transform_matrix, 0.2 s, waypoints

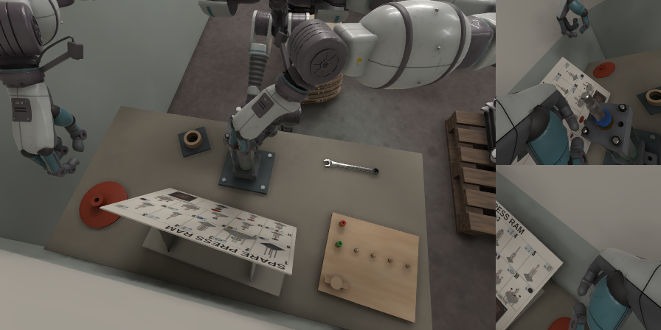R 800 -353 304, 0 0 -100, 100 8 0, 4, tips 24 41 134, 27 76 136, 9 55 92. L 683 22 247, 0 0 -100, -66 75 0, 4, tips 24 -41 133, 26 -76 135, 9 -54 92. Base. Camera 999 88 789, -42 -13 -90, -16 98 -6
right matrix: -0.078 0.997 0.004 0.800 0.997 0.078 -0.003 -0.353 -0.004 0.003 -1.000 0.304; gripper: 0.004; thumb: 0.024 0.041 0.134; index: 0.027 0.076 0.136; middle: 0.009 0.055 0.092
left matrix: -0.754 -0.657 0.002 0.683 -0.657 0.754 0.004 0.022 -0.004 0.002 -1.000 0.247; gripper: 0.004; thumb: 0.024 -0.041 0.133; index: 0.026 -0.076 0.135; middle: 0.009 -0.054 0.092
base: 0.000 0.000 0.000

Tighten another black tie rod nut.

right matrix: -0.077 0.997 0.004 0.799 0.997 0.077 -0.003 -0.353 -0.004 0.003 -1.000 0.304; thumb: 0.023 0.040 0.133
left matrix: -0.752 -0.659 0.003 0.684 -0.659 0.752 0.002 0.022 -0.003 -0.001 -1.000 0.246
